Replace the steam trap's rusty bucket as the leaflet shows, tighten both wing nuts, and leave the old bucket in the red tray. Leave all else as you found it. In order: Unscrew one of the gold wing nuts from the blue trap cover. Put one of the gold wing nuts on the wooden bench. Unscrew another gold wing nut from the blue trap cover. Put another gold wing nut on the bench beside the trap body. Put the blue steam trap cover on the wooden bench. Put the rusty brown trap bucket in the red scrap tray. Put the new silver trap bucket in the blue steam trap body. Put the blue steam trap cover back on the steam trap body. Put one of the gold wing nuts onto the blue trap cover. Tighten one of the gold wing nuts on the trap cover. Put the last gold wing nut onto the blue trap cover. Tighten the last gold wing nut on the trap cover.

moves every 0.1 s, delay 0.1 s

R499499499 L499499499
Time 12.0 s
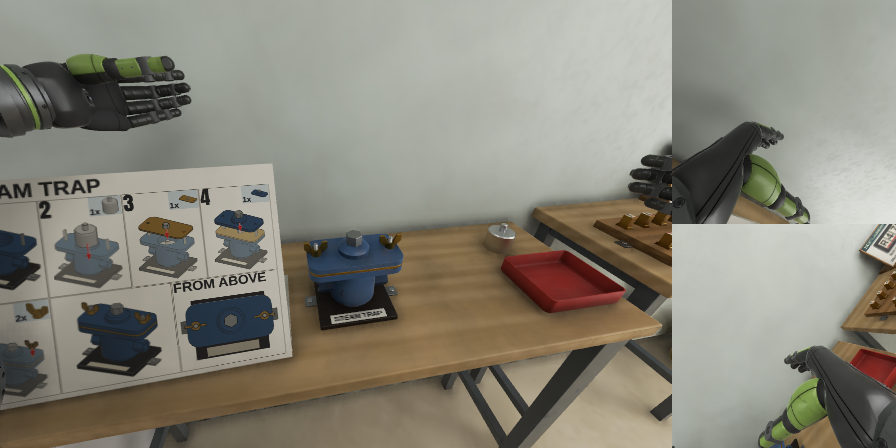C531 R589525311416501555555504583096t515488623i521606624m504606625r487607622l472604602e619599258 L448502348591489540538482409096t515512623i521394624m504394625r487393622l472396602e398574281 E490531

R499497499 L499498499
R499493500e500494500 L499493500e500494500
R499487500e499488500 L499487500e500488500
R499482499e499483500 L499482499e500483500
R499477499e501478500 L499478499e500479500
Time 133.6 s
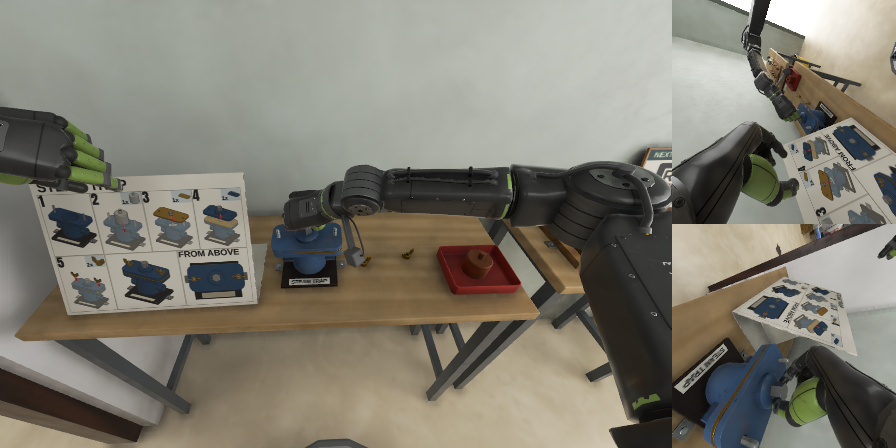C543 R484601355496581558400500492011t515529624i515564625m507545562r490543556l478542551e582549308 L418552324498581558400500496020t515478625i515429625m507456574r490460566l478461559e375569258 E498543

Rt501493500i500507500m500498506r500500503
Rt501496500i500504500m500498507r500499504l501498505
Rt500499500i500501500m499498508r500499503l501499504
Rt500501500i500499500m499500506r500497504
Rr500498504l501498503
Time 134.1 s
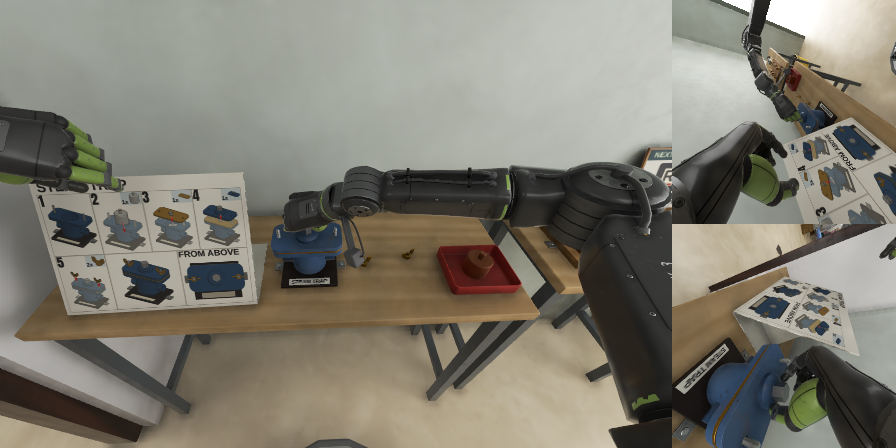C543 R484602355496581558400501492021t515522624i515572625m507543569r490542560l479540555e582549308 L418552324498582558400500496020t515478625i515429625m507456574r490460566l478461559e375569258 E498543

R501496499l500499503
R501490499m500500502r500500502
R501486499r500500502
R501486498l500500501
R502488499r500500502l500500501
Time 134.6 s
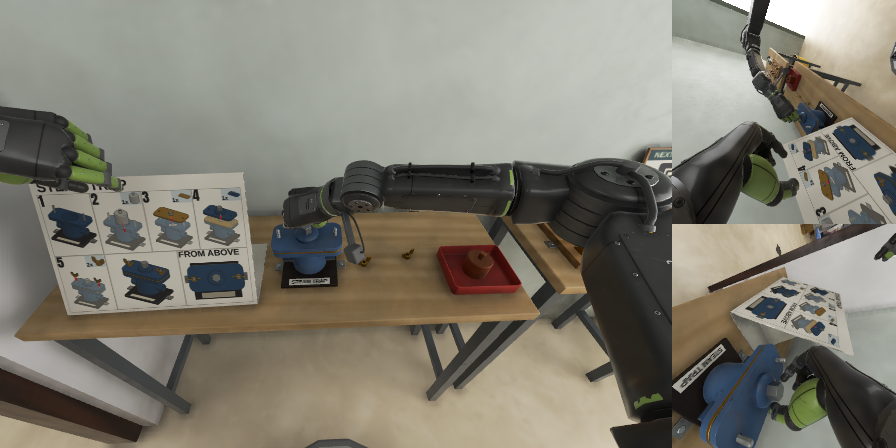C543 R484599355496581558400500492020t515523624i515571626m506543574r490540564l479539558e582547308 L418552324498582558400500496020t515478625i515429625m507456574r490460566l478461559e375569258 E498543

R502493499
R501497499
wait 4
Rt500498501i500503501m500500503
Rt499489502i501513502m499500516
Rt500476501i503524501m499517538
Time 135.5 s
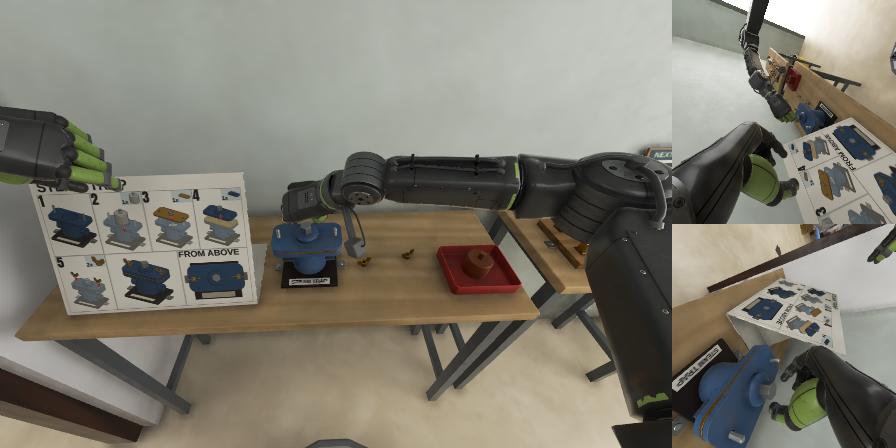C543 R484596355496581558400501492020t515522625i515572626m506543575r490540566l478539559e583546308 L418552324498582558400500496020t515478625i515429625m507456574r490460566l478461559e375569258 E498543

Rt500470498i507529498m499549546
Rt500476496i504519497m501561533
Rt500486497i505511497m501541514
Rm501523501
hold
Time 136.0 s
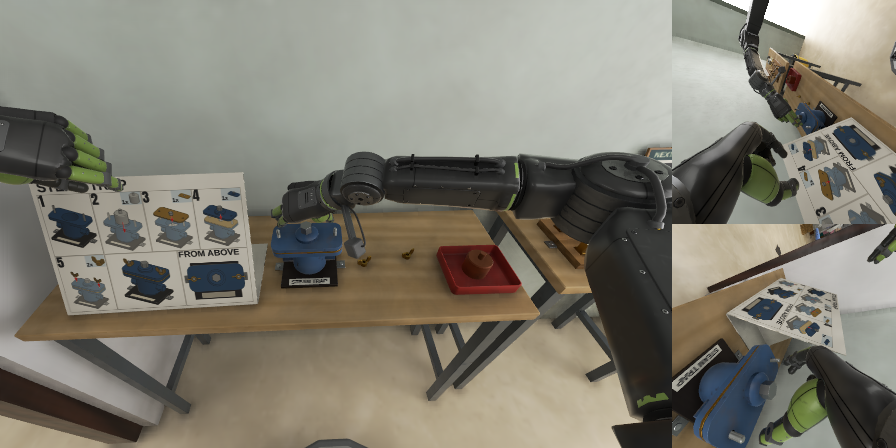C543 R484596355496581558400501492096t515490623i521603625m506598626r490540566l478539559e583546308 L418552324498582558400500496020t515478625i515429625m507456574r490460566l478461559e375569258 E498543

R502499499t500506501i501497501m500498499
R511498500498507502500t500517501i501484501m500489499
R522496501495515505500t500516501
R535495502491523507500t500513500i500488500m500488500
R544495503488529509500t500513500i500489500m500487500
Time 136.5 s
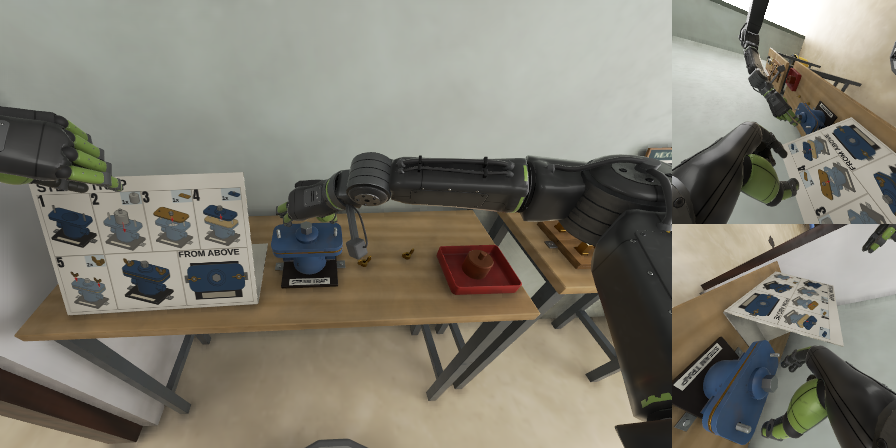C543 R489596355499583556400497503077t515501624i524592626m506595625r490540566l478539559e586546306 L418552324498582558400500496020t515478625i515429625m507456574r490460566l478461559e375569258 E498543

R547494504487532509500t500514500i500487500m500488500e526500487
R548495504487533509500t500514500i500488500m500488500
R542501503488533509500t500510500i500489500m500488500
R536510503487533509500t500502500i500495500m500490500
R524527503487532509500t500502500i500495500m500495500
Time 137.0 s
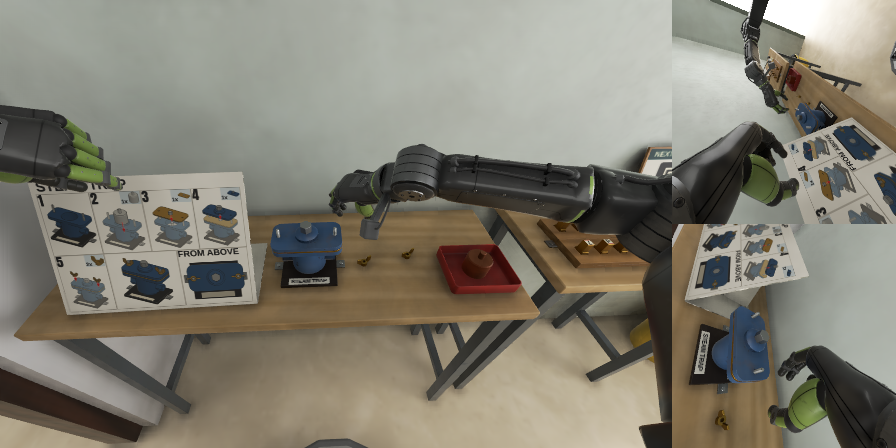C543 R511594357509593534416488554045t515518624i524577625m506579625r490540566l478539559e600548299 L418552324498582558400500496020t515478625i515429625m507456574r490460566l478461559e375569259 E498543

R514542503488531509500t500499500i500499500m501500500
R505551501488530508500t501509498i499495499m500497499r500501498l501501499e488525507
R502553501489529508500t500501500i500499500m500499500r500501500l501500500
R501545500492522506500t501511498i499494499m500494499r500500498l500500499
R501534499496512503500t500500501i500500501m500500501r500500501l500500501
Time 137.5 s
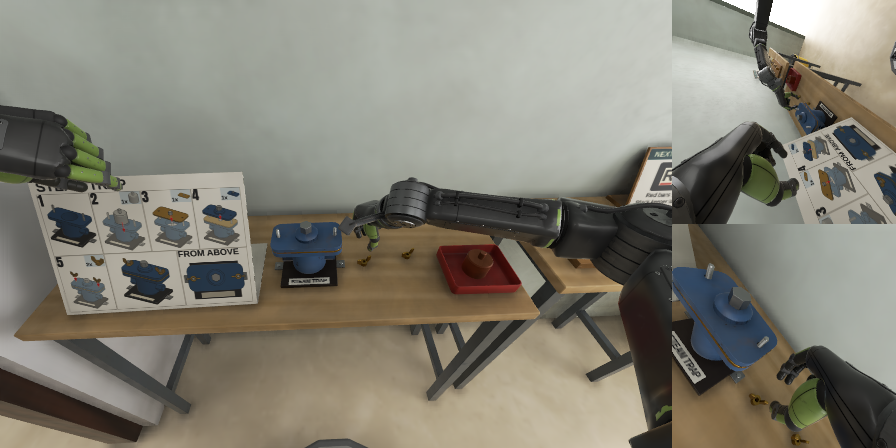C543 R520617357503600505467496594030t516525623i523569625m506571625r490540565l479539559e598560300 L418552325498582558400500496020t515478625i515429625m507456574r490460566l478461559e375569259 E498543

R501518499499505501500t500498501i500502501
R501506499
R501500499i500502500
hold
hold
hold
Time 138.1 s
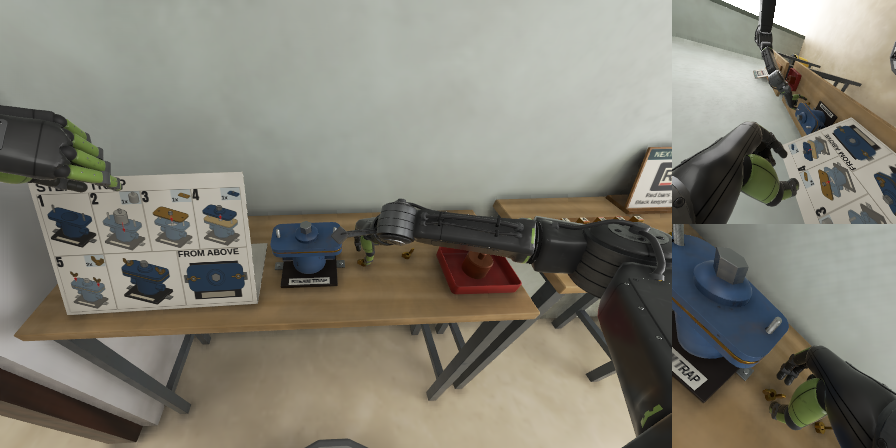C543 R520626357500600501478500598032t515523625i523571626m506570626r490540566l479539560e596566301 L418552324498582558400500496020t515478625i515429625m507456574r490460566l478461559e375569259 E498543

R501501499500495501500t500504499i500498499m500498499
R502502499500490501500t500511498i500494499m500495499r500500498l500500499
R502503500500487500500t500506499i500497499m500497499r500500499l501500500
R502504500500487500500t501512497i500494499m500495498r500500498l500500498
R501506499500490501500t500495501i500501501m500501501r500500501l500500501
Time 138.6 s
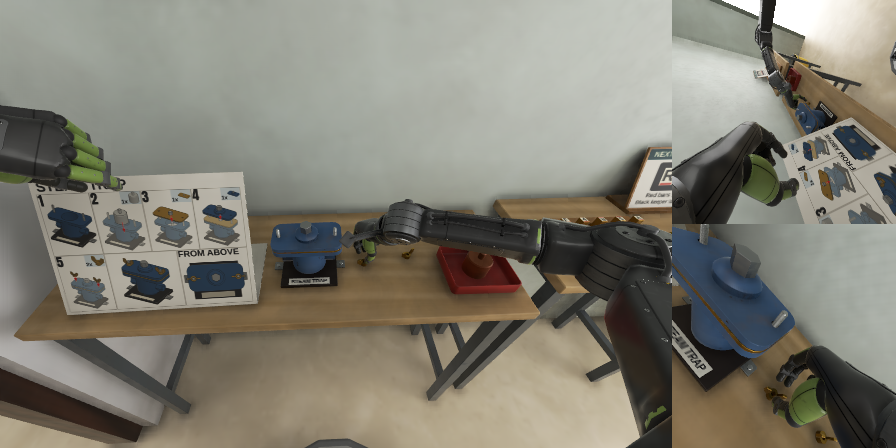C543 R520628357500600500464500593021t515531623i523566625m506567624r490540565l479539559e597566300 L418552324498582558400500496020t515478625i515429625m507456574r490460566l478461559e375569259 E498543

R501509499500494501500e501500499
R501511499
R500511499500499500500
R501507499
R501501499
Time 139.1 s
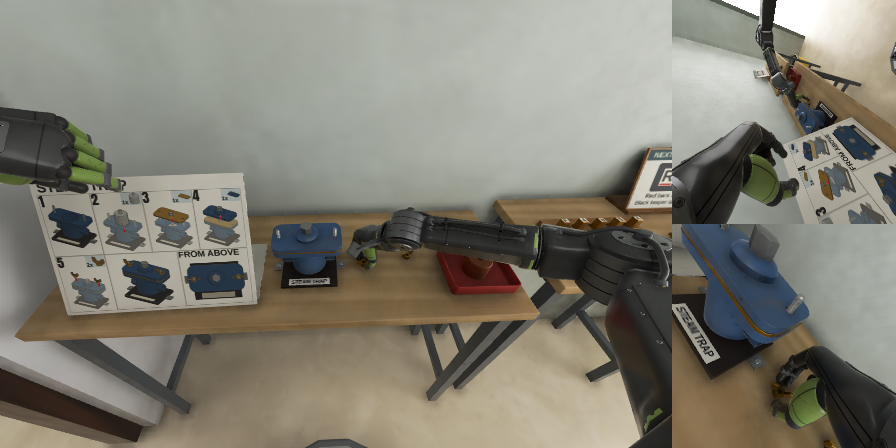C543 R520634357500600500456500590026t515526624i523567626m506568625r490540566l479539560e598568299 L418552324498582558400500496020t515478625i515429625m507456574r490460566l478461559e375569258 E498543

R501499499
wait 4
R500499500
hold
Ri501501500
hold
hold
Rt500505500i500494500m500495500
hold
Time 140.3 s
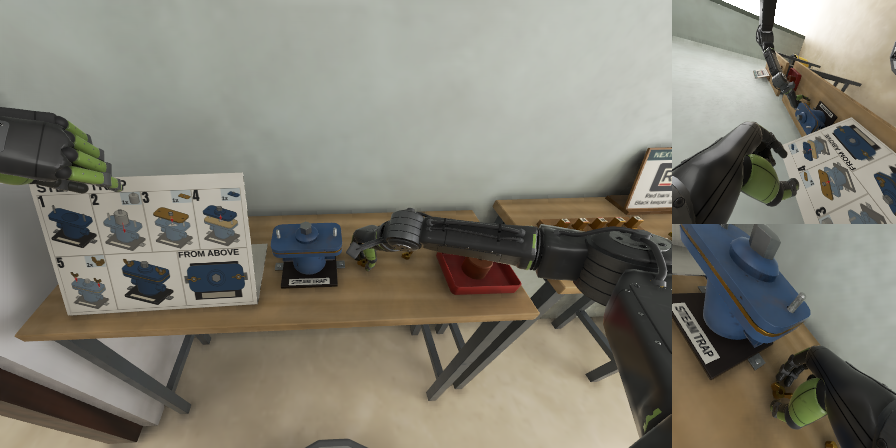C543 R520634357500600500456500590027t515526624i524568626m506568625r490540566l479539560e597568299 L418552324498582558400500496020t515478625i515429625m507456574r490460566l478461559e375569258 E498543

Rt500505500i499494500m500494500
Rt500504500i500493500m500494500
Rt500504500i500494500m500494500
R501500499t500504500i500493500m500494500
Rt500501499i499497499m500499499
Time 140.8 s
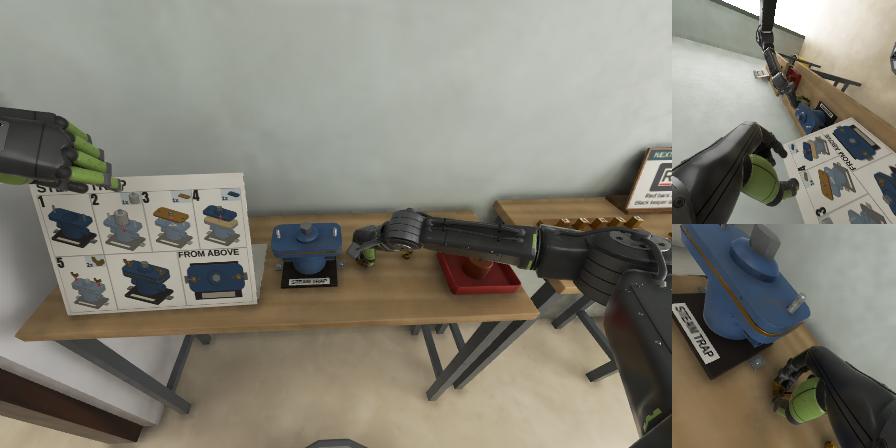C543 R519634357500600500456500590013t515531625i524559626m506560626r490540566l479539560e597568299 L418552324498582558400500496020t515478625i515429625m507456574r490460566l478461559e375569258 E498543

Rt500506498i499496498m500497498r500500499l500500499
Rt501512496i499495497m500496497r500500497l500500497
Rt501511497i499496498m500496498l501500497
Rr500500497
R501499499t501509498r500500497l501501497
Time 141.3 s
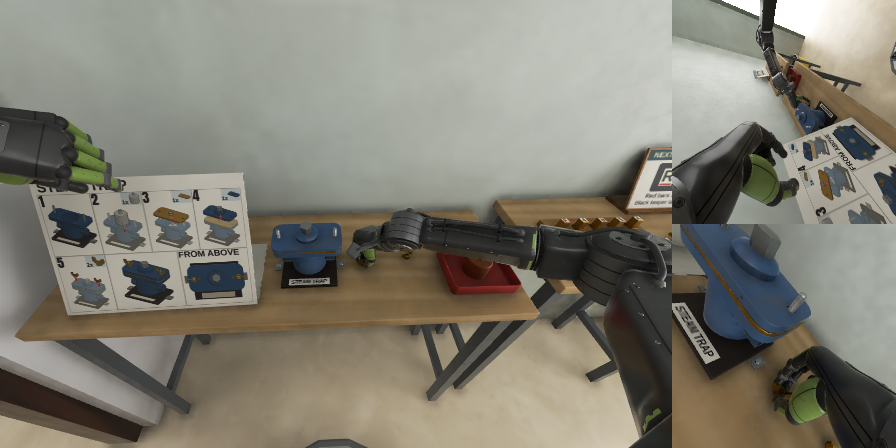C543 R520634357500600500456500590010t515532624i524557625m506558625r490540564l479539557e597568299 L418552324498582558400500496020t515478625i515429625m507456574r490460566l478461559e375569258 E498543

hold
Rr500500497
Rr499500497l500500498
R501492499
R501480499r500501497l500500498
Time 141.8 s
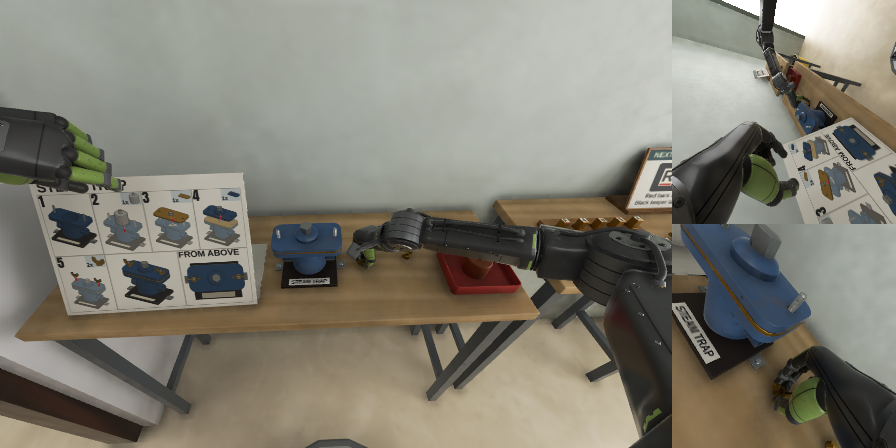C543 R520634357500600500456500590010t515533624i524557625m506559625r490540560l479540554e597568299 L418552324498582558400500496020t515478625i515429625m507456574r490460566l478461559e375569258 E498543

R501466499
R501455499
R501450499r499501499l500501499e504474501
R500448498e501472502
R497448498499501500500e499474503
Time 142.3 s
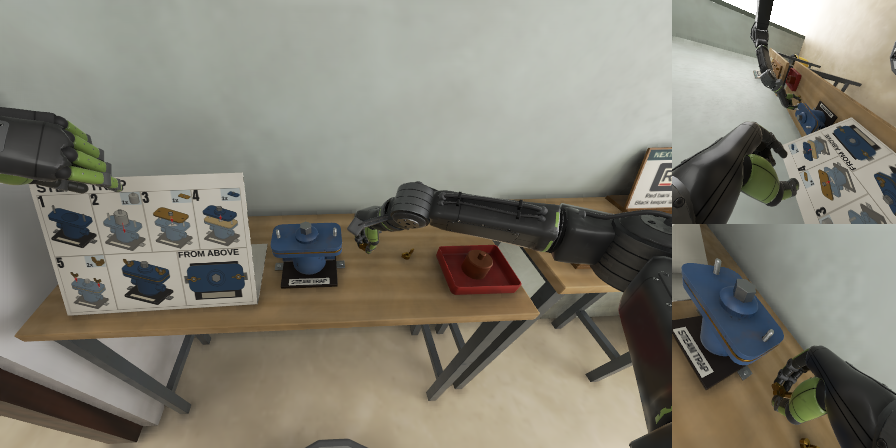C543 R520616357500600500456500590010t515533624i524557625m506559625r490541557l479540552e600559299 L418552324498582558400500496020t515478625i515429625m507456574r490460566l478461559e375569258 E498543

R491449498499502500500r500501499l500501499e492475505
R480460497500504500500
R464476495500507500500
R454489494500509500500
R450495494500510500500
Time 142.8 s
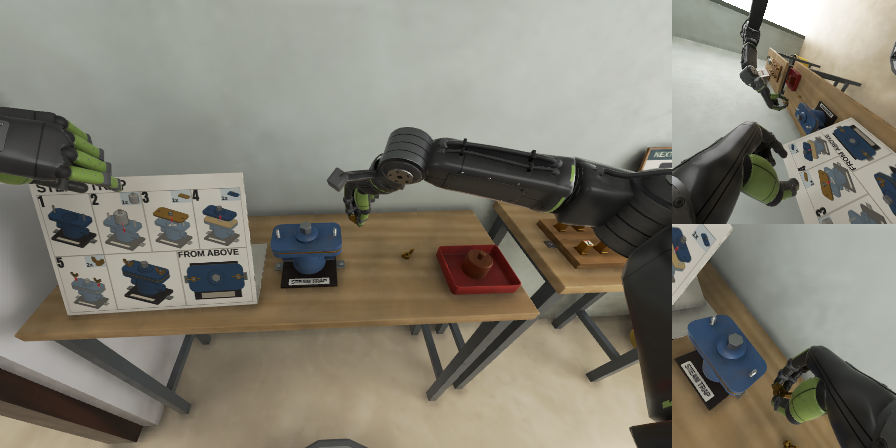C543 R510594356500600500462500593010t515533624i524557625m506559625r490543556l478542551e592548304 L418552325498582558400500496020t515478625i515429625m507456574r490460566l478461559e375569258 E498543

R450497494500510500500e448493516
R449498493500511500500e446492512
R450497494501511500500
R451498494501510500500
R457501498500508500500
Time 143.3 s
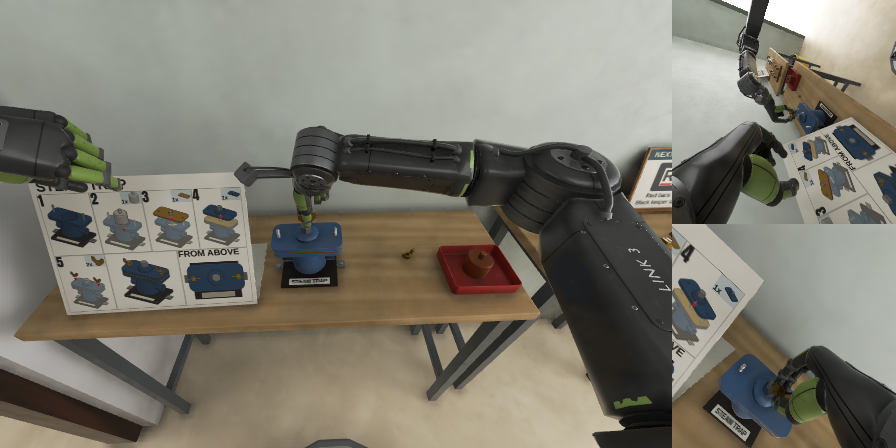C543 R483592353500600499481501598010t515533624i524557625m506559625r490543556l478542551e565544311 L418552324498582558400500496020t515478625i515429625m507456574r490460566l478461559e375569259 E498543

R470510504500506500500
R483514508501504500500
R494513506t500510497m500495498r500501500
R500508502t500509497
R502503499i500496499
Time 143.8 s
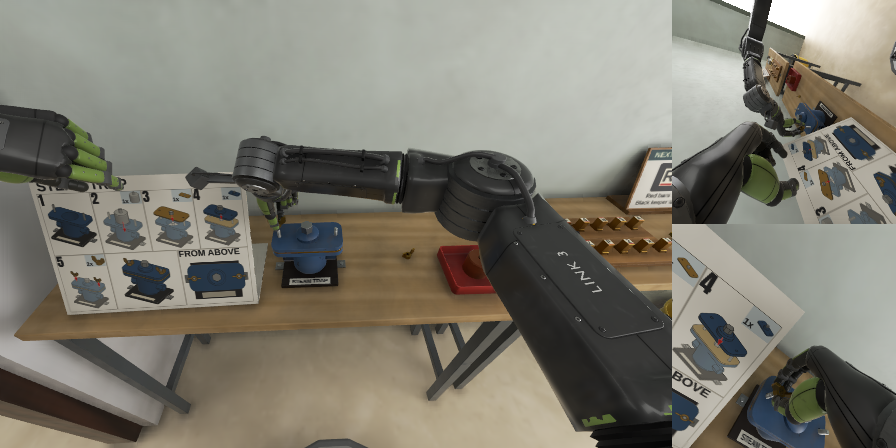C543 R468597355500600500491500600010t515533624i524557625m506559625r490543556l478542551e547547311 L418552324498582558400500496020t515478625i515429625m507456574r490460566l478461559e376569259 E498543

hold
hold
hold
R501500499
R501501498
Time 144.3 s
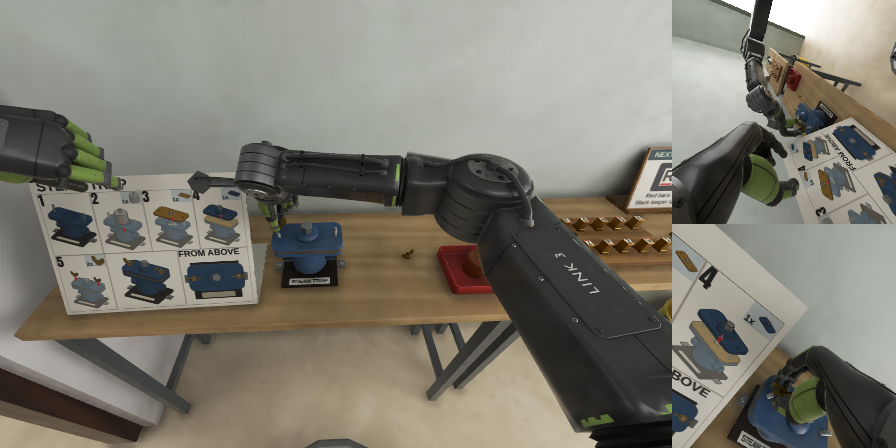C543 R468598355500600500491500600010t515533624i525557625m507559625r490543556l478542551e547548312 L418552324498582558400500496020t515478625i515429625m507456574r490460566l478461559e375569259 E498543

R501503498
R501503499
R501503499
R501503499
R501504499
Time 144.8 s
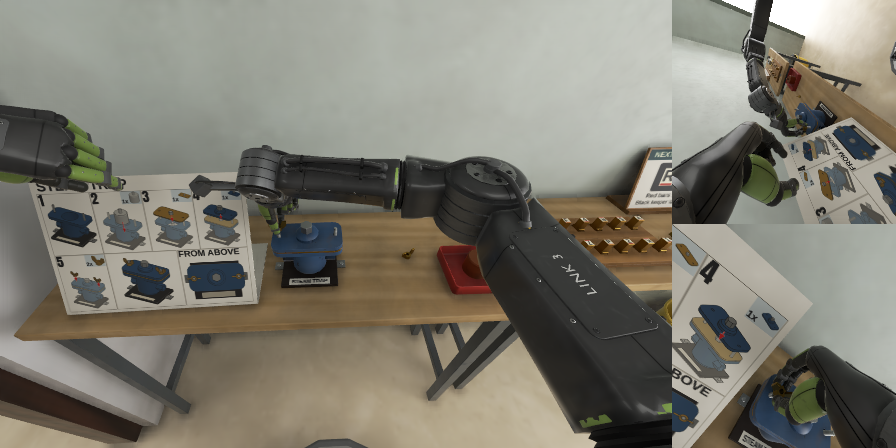C543 R468600355500600500491500600010t515533624i525557625m507559625r490543556l478542551e547549312 L418552324498582558400500496020t515478625i515429625m507456574r490460566l478461559e375569259 E498543

R502504499
R502504499
R502503499e498500500
R501502499t502509498m499495498e497499500
Re498499500 Le499498498
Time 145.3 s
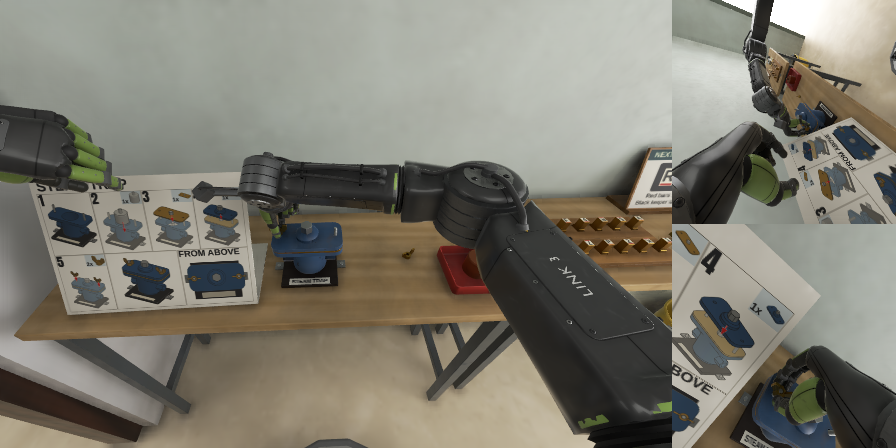C543 R468603355500600500491500600010t515533624i525557625m507559625r490543556l478542551e547551312 L418552324498582558400500496020t515478625i515429625m507456574r490460566l478461559e375569259 E498543

hold
hold
hold
hold
Rt500507498i499497499m500497499
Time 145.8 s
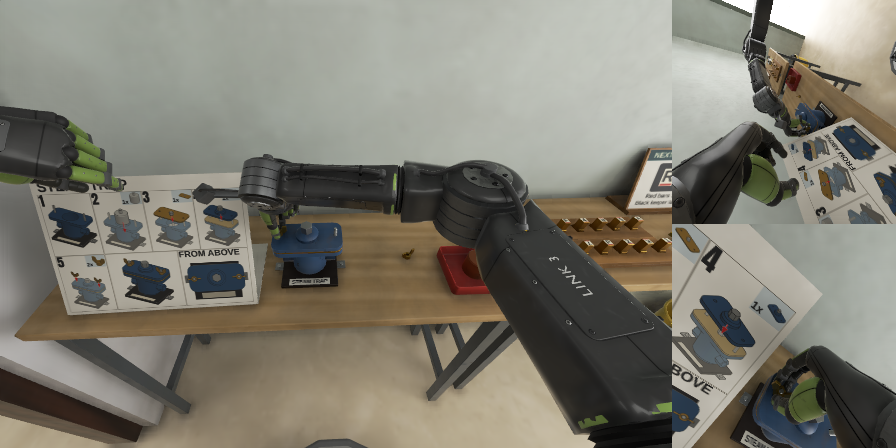C543 R468604355500600500491500600010t517533624i525557625m506558625r490543556l478542551e547550312 L418552324498582558400500496020t515478625i515429625m507456574r490460566l478461559e375568258 E498543

Rt500502500i500499500m500499500
Rt500499500i500501500m500501500
Rt500497500i500503500m500503500
Rt500495500i500505500m500505500
Rt499483499i499520499m500518499r500498504l500498504
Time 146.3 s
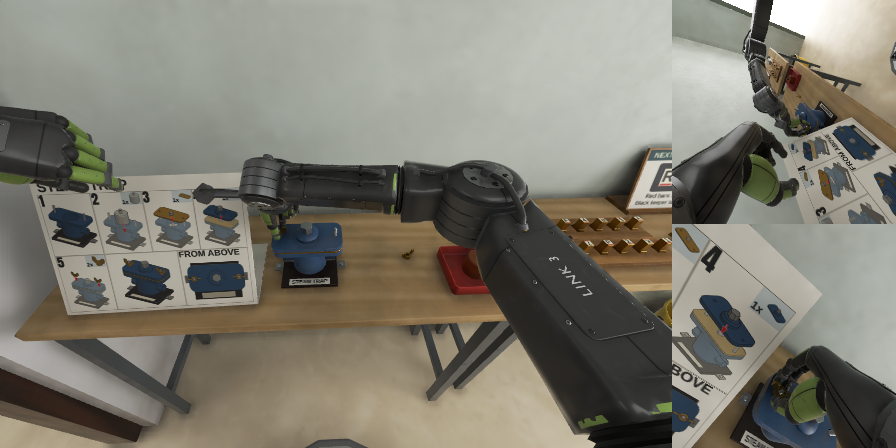C543 R468604355500600500491500600013t517531625i525559626m506560626r490543556l478542551e547550312 L418552324498582558400500496020t515478625i515429625m507456574r490460566l478461559e375568258 E498543

Rt499485500i499518500m500516500r500499503l500499503
Rt499490500i499513500r500498507l501498506
Rr500499504l501500503
Rr500500504l500500503
Rr500500502l500500502
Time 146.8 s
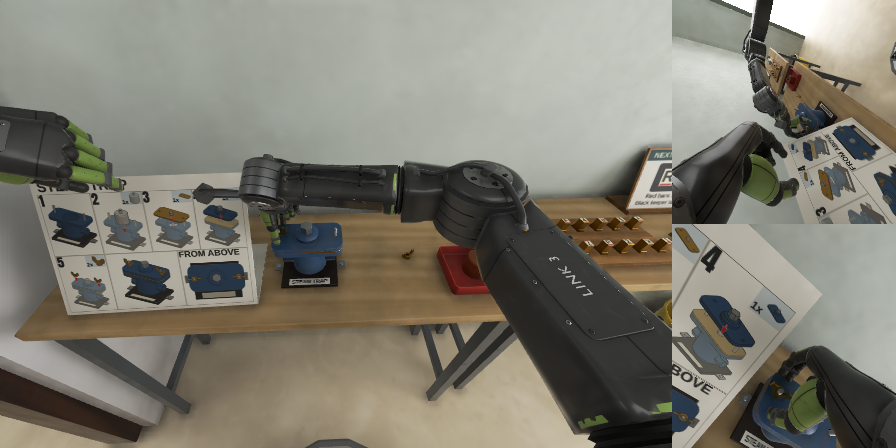C543 R468604355500600500491500600046t515516624i524577626m506577625r490541562l478540556e547550312 L418552324498582558400500496020t515478625i515429625m507456574r490460566l478461559e375568258 E498543

Rr500500502
Rr500500502
Rr500500502l500500501
Rr500499501
Rr500499501
Rl501499501
R501498502
R500497505
R499497506500501500500
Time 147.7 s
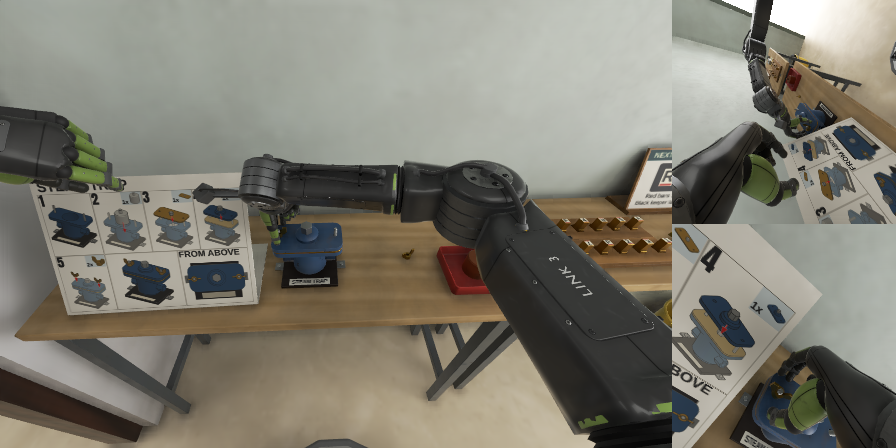C543 R468604356500600500491500600046t515516625i524578626m506577625r490540566l479539560e547550312 L418552324498582558400500496020t515478625i515429625m507456574r490460566l478461559e375568258 E498543

R499497506
R500497505
R500497505
hold
R501498500
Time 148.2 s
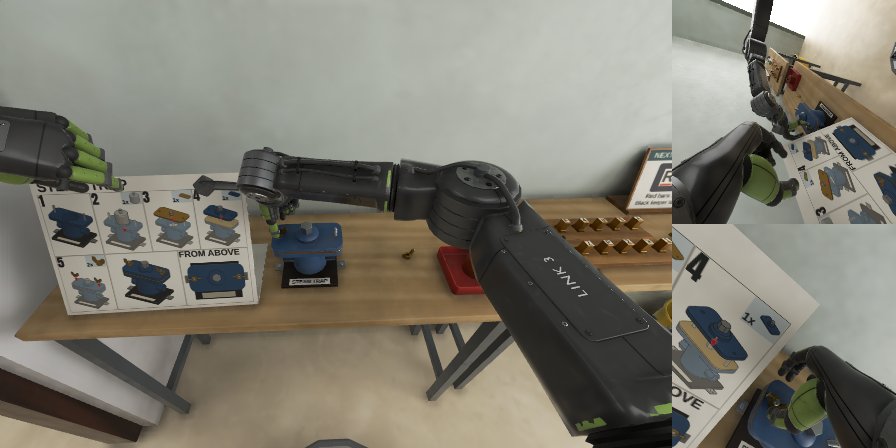C543 R467603359500600500492500600046t515516625i524578626m506577625r490540566l479539560e545550311 L418552324498582558400500496020t515478625i515429625m507456574r490460566l478461559e375568258 E498543

hold
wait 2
R496499500
R491498502
R489499506
R491499510500501501500
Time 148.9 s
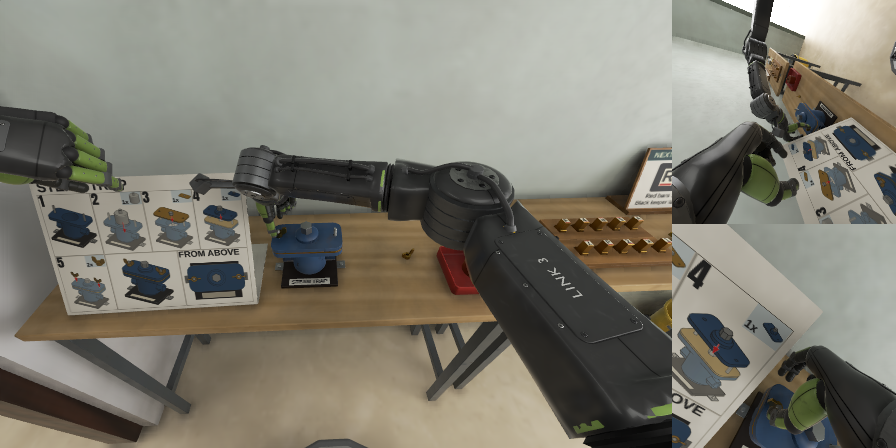C543 R465602360500600500492500600046t515516625i524578626m506577625r490540566l479539560e542550311 L418552324498582558400500496020t515478625i515429625m507456574r490460566l478461559e375568258 E498543

R497499514500501501500t500502500
R504498516
R511499514t500506500
R516499510
R519499504t499507499
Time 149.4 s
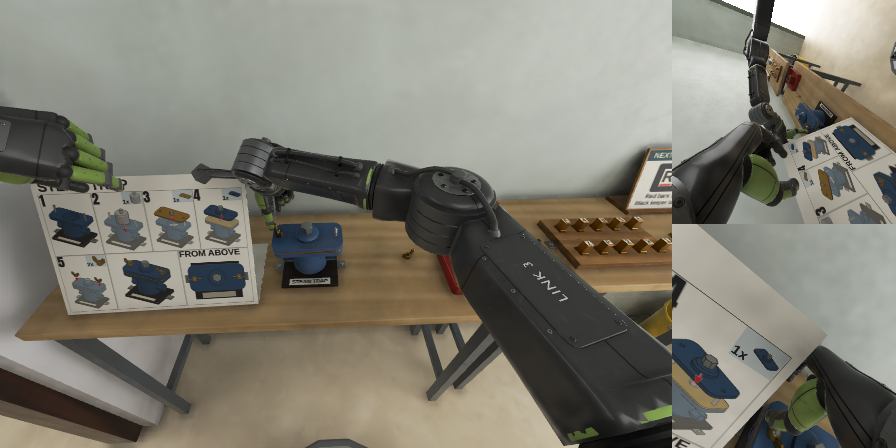C543 R464602367500600499493501600050t516513625i524578626m506577625r490540566l479539560e538552310 L418552325498582558400500496020t515478625i515429625m507456574r490460566l478461559e375568258 E498543

R520499498e517497504
R518499490t497503499e520495503
R514499485
R507500482t496498500
R500500481t496496501
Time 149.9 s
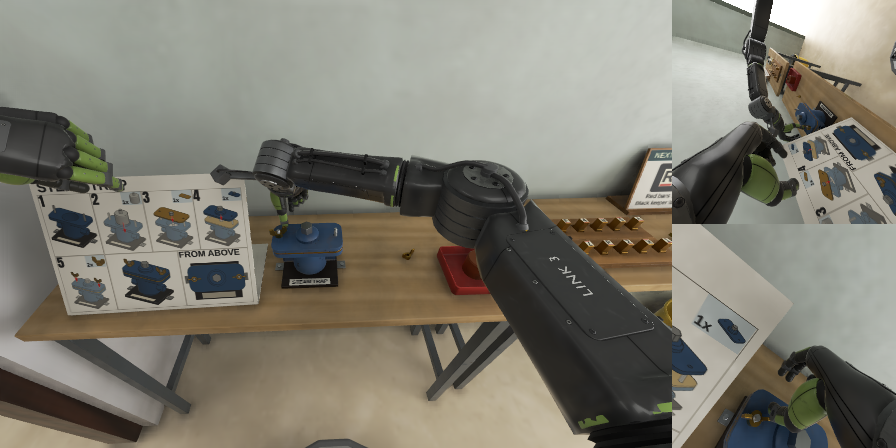C543 R472602365499600500493500600041t517522624i524578626m506577625r490540566l479539560e548550312 L418552324498582558400500496020t515478625i515429625m507456574r490460566l478461559e375569258 E498543

R493500483t497494501
R487499486t498493501
R484499491t500493501
R482499497t502493500
R483499504t504494500
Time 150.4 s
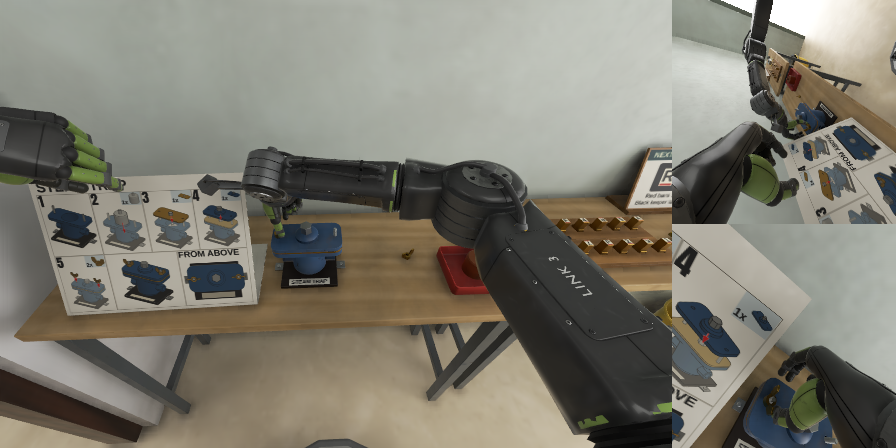C543 R468603359500600500493500600044t510519624i524578626m506577625r490540566l479539560e546550311 L418552324498582558400500496020t515478625i515429625m507456574r490460566l478461559e375569258 E498543

R486499510t506497500
R492499515t508500500
R499499518t507504500
R507499517t505506500
R513499513t503508500
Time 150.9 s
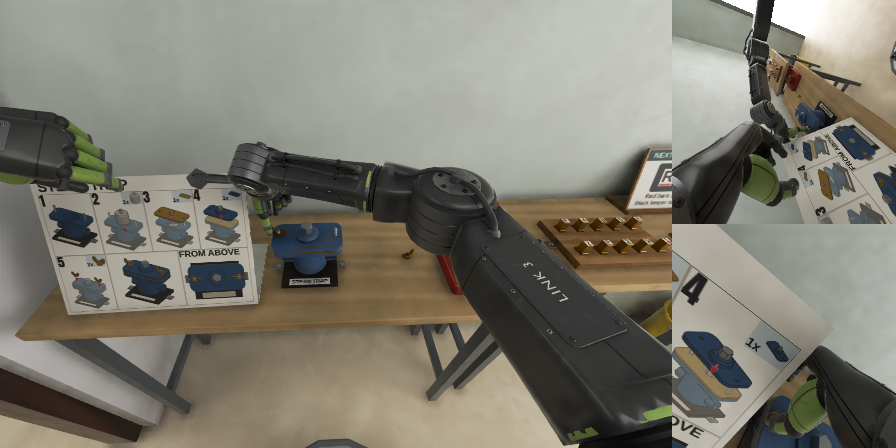C543 R463603365500600499492501600054t516509624i524578626m506577625r490540566l479539560e538552310 L418552325498582558400500496020t515478625i515429625m507456574r490460566l478461559e375569258 E498543

R517499507t501509500
R520499502t498509500e515498504
R519499495t496507500e520496503
R517499489t495505500
R512499484t494502500
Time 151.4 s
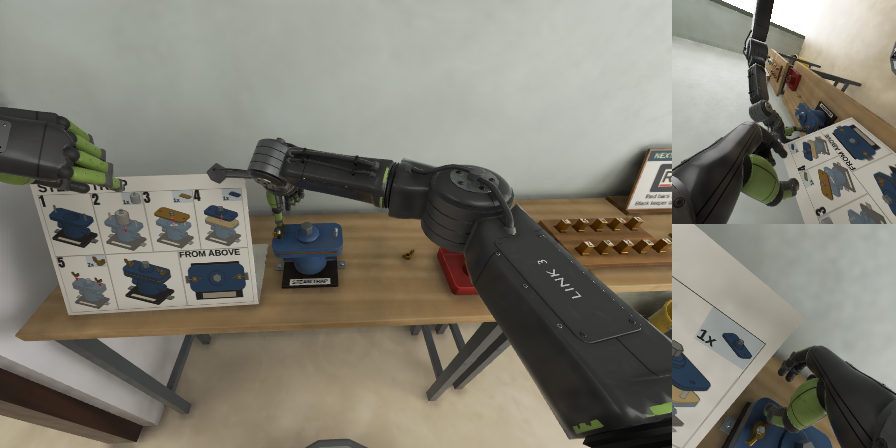C543 R470603368499600500493500600043t521519624i524578626m506577625r490540566l479539560e545551311 L418552324498582558400500496020t515478625i515429625m507456574r490460566l478461559e375569258 E498543

R506499481t494499500
R497499481t494496500
R491499483t496493500
R485500488t498491500
R482500494t500491501
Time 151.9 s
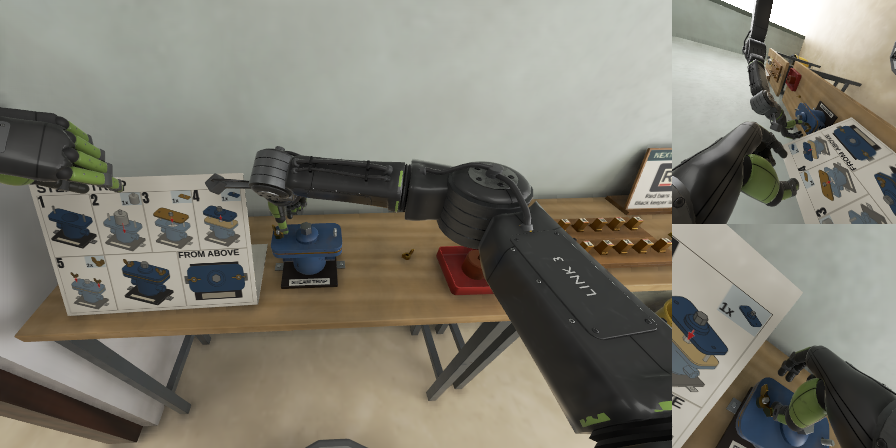C543 R471603360499600500493500600039t512523624i524578626m506577625r490540566l479539560e548551312 L418552324498582558400500496020t515478625i515429625m507456574r490460566l478461559e375569258 E498543

R482499501t502492501
R484498507t504494501
R489499512t507497501
R494499516t508501500
R502499517t508505500
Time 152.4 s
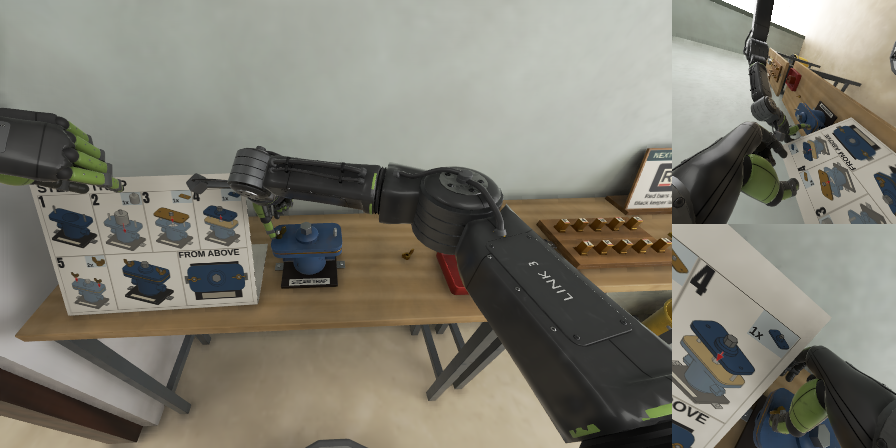C543 R463603362500600499492501600053t510509624i524578626m506577625r490540566l479539560e539552310 L418552324498582558400500496020t515478625i515429625m507456574r490460566l478461559e375569258 E498543

R509499516t505508500
R515499511t503509500e507498502
R518499506t500510500e513497503 Le501502502
R520499499t498509499
R519499492t496507499
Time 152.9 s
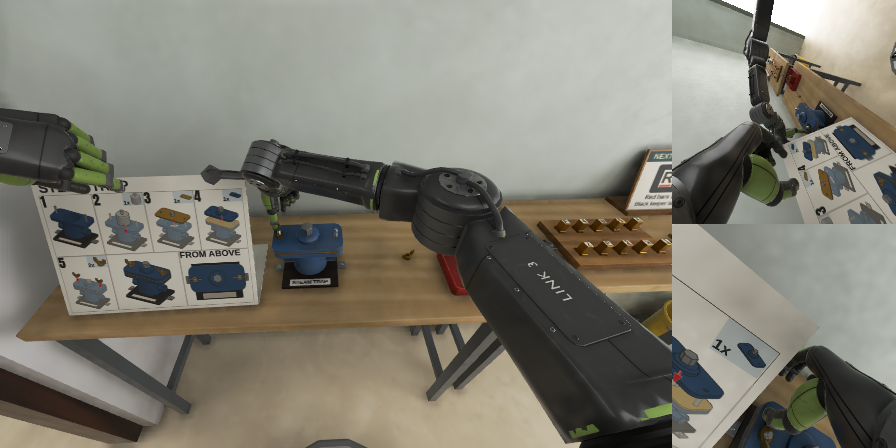C543 R467604368499600500493500600048t521514625i524578626m506577625r490540566l479539560e541552311 L418553324498581558400500496020t515478625i515429625m507456574r490460566l478461559e375569258 E498543

R515498487t494503499
R509499482t493500500
R501500481t494497500
R495500482t495494501
R488499485t497493501
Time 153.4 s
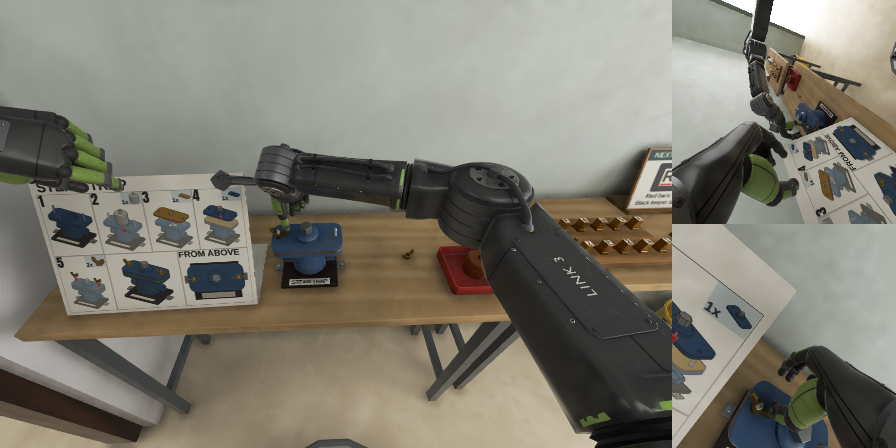C543 R473603362499600500493500600038t515524623i524578626m506577625r490540566l479539560e549551312 L418552324498582558400500496020t515478625i515429625m507456574r490460566l478461559e375569258 E498543

R484499489t499491501
R482499497t501492501
R483499503t503493501
R485499509t506495501
R490499514t508499500e480500496
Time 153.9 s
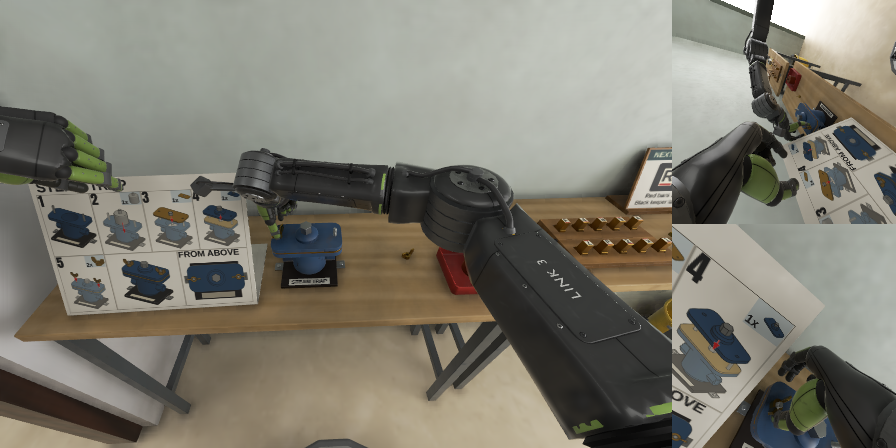C543 R465604359500600499493501600049t508514624i524578626m506577625r490540566l479539560e542552311 L418552324498582558400500496020t515478625i515429625m507456574r490460566l478461559e375569258 E498543

R498499516t508503500e489499497
R505498516t506506500e495500499
R509498511t504509500e502499500
R509498504t502511500e505500501
R507498501t499512499
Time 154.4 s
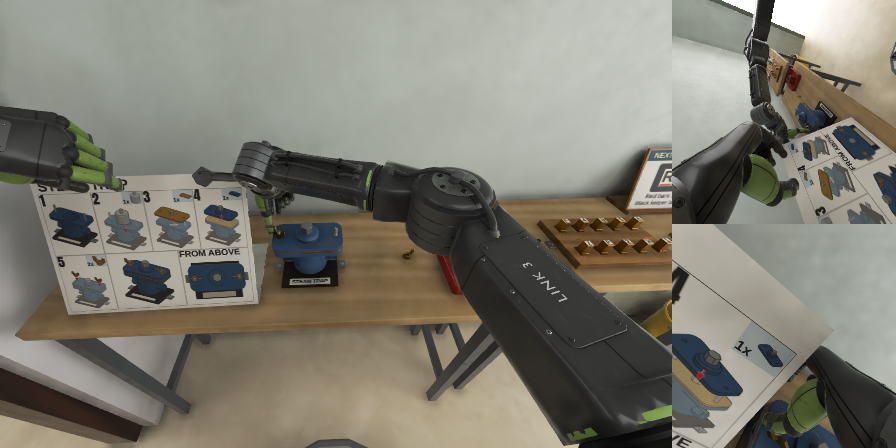C543 R464604366500600499492501600054t518508625i524578626m506577625r490540566l479539560e538552310 L418552325498582558400500496020t515478625i515429625m507456574r490460566l478461559e376569259 E498543

Rt497512499
Rt496512499
Rt495511499
Rt495506499i500496500m500496500
R504491501t495501500i500487500m500488500
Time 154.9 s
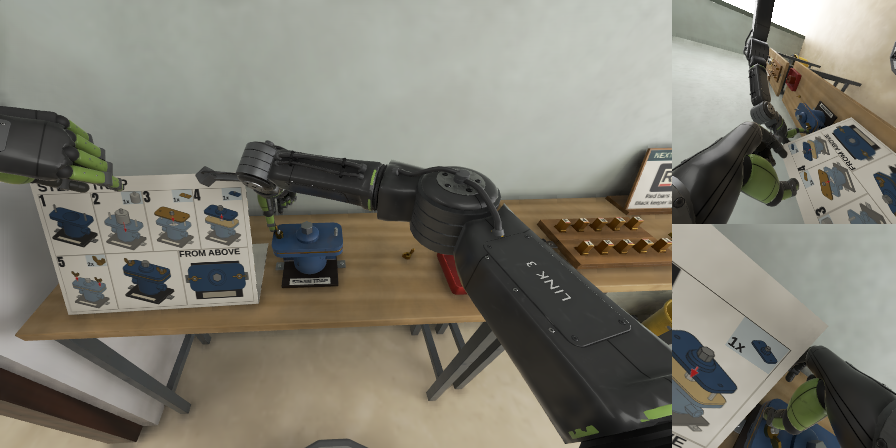C543 R465604366499600499492501600048t519514625i524578626m506577625r490540566l479539560e539552310 L418552325498581558400500496020t515478625i515429625m507456574r490460566l478461559e376569259 E498543

R504482501501498500500t496499500i500487500m500488500
R505482498501485500500t496504500i500496500m500497500
R506489492500470500500t497519497i499496498m500497498r500500498l500500499
R505496488499459500500t501533492i498490496m500490495r500500497l500500497e532505504
R504498486500454501500t504542484i497481493m499482491l501500497e530509503
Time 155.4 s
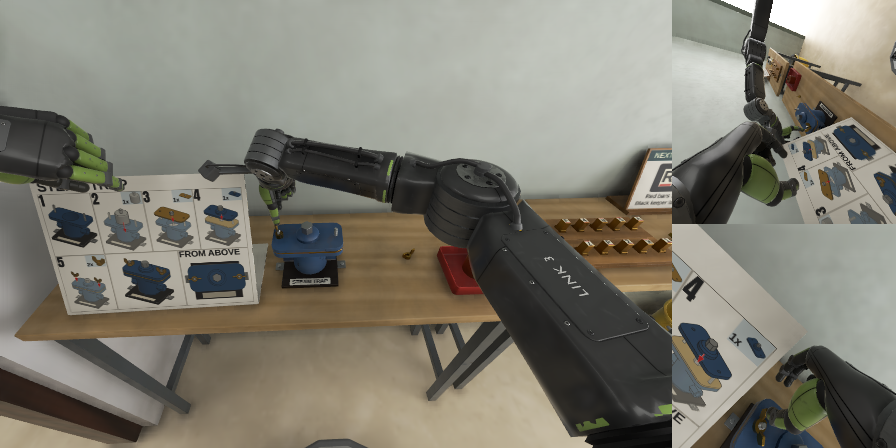C543 R466598365500600500471500596033t516519624i524567625m506567625r490540566l479539560e546550311 L419552324498582558400500496020t515478625i515429625m507456574r490460566l478461559e376569259 E498543

R503498486500452501500t499498502i501500501m500498501r500500501l500500501e523513501
R503498486500453501500t498487506i502506503e513513500
R503498486500454501500i502507503l500500502
R504498487500453501500m501503502r500500501
R504498488500456502500t501508498i499496499m500497499r500500499
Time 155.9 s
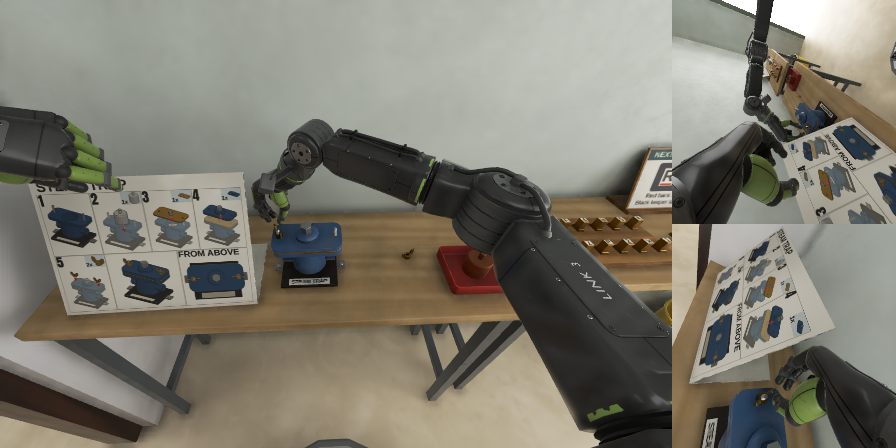C543 R467598358501600500408501540015t515532623i524562625m506561624r490540565l479539559e556556312 L418552324498582558400500496020t515478625i515429625m507456574r490460566l478461559e375569258 E498543

R503499488500461502500t500500501i500499501m500501501r500500501
R503502491500473501500i500500501e480498499
R502507495500486500500i500502501m500502501r500500501e489496498
R502510498e494499500
R502512498500499500500e497503500
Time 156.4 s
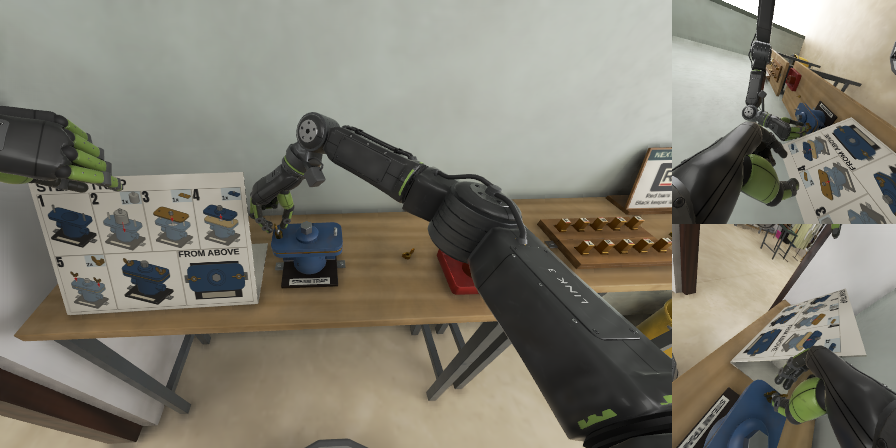C543 R468599354499600500401499483016t515532625i524562626m506562625r490540566l479539559e548558311 L418552324498582558400500496020t515478625i515429625m507456574r490460566l478461559e375569258 E498543

R502508499e498501500
R501503499e497500500
hold
hold
R501499499500503500500
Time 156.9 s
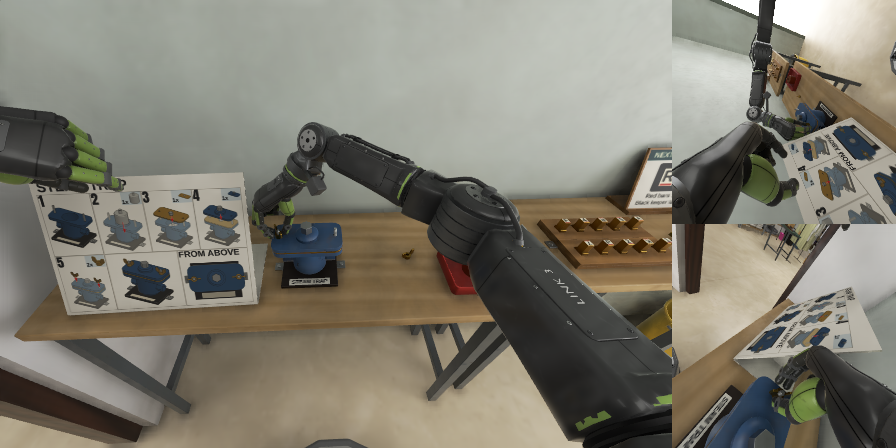C543 R468603354499600499402499482016t515531625i523562626m506562625r490540566l479539559e548559311 L418552324498582558400500496020t515478625i515429625m507456574r490460566l478461559e375569258 E498543

R501499499500516499500
R501499499500529499500
R501498499501536500500
R500498499500538500500
R500498499500538500500
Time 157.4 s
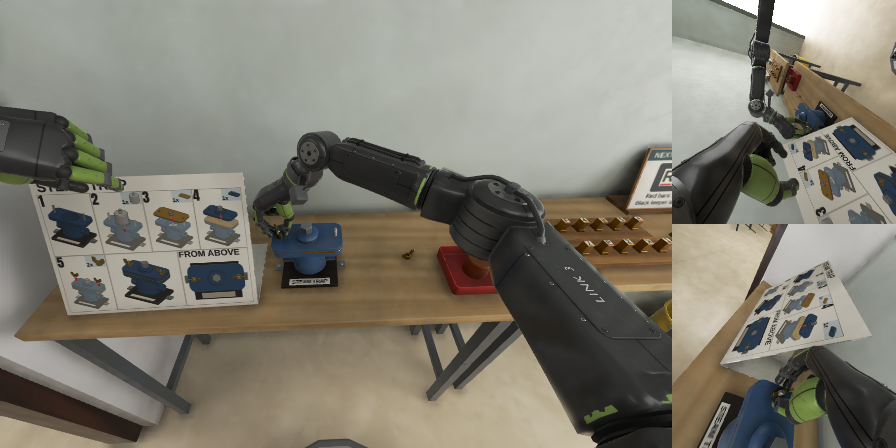C543 R468603354500600500402500519016t515531625i523562626m506563625r490540566l479539559e557557312 L418552324498582558400500496020t515478625i515429625m507456574r490460566l478461559e375569258 E498543

R500499500500538500500e501488501
R500499500500539500500m500497499e494504500 Le500500500
R500499501500541500500t503502499e485513500
R501499501500544500500t505503499
R502499501500545500500m499496499
